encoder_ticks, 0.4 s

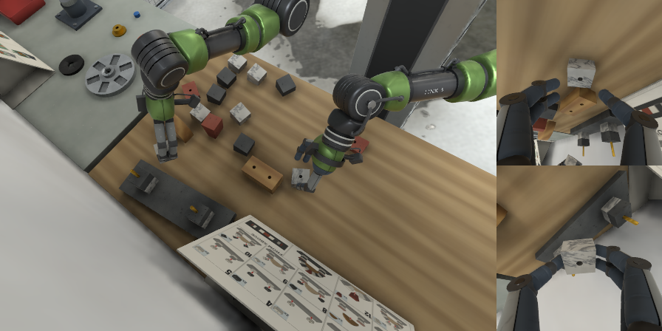R joints 0 9 107 -25 -103 -66, 589 -241 151, 50 20 -85, 31 87 39, 38, tips 0 -28 144, 12 28 146, -12 28 146. L joints -37 -17 117 -33 -67 -96, 406 23 63, 23 -34 -91, 83 56 0, 57, tips 0 38 145, 12 -36 146, -12 -36 146. Torso joints 726. Base. Camera 649 176 739, -23 -36 -91, -66 74 -13
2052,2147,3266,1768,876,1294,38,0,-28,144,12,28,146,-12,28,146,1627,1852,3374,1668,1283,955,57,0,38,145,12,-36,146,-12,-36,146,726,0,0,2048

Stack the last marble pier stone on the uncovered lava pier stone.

2056,2310,3109,1662,946,956,23,0,-6,137,12,10,141,-12,11,141,1626,1851,3375,1668,1283,956,58,0,38,146,12,-37,146,-12,-37,146,726,0,0,2048
